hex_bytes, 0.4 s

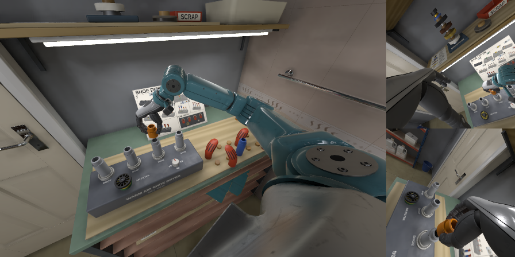R -160 328 377, 0 100 0, -99 0 14, 30, tips 15 23 124, 21 68 125, 4 68 126. L -173 -52 226, 0 100 0, 67 0 -74, 96, tips 15 12 123, 21 -106 124, 4 -106 125. Base. Camera 564, 0 64 77, 100 0 0

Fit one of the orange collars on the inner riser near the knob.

802807918800800800D718018117FE7FC7EB7FE800800800800800800800800800000800800800800800800800800800800800800
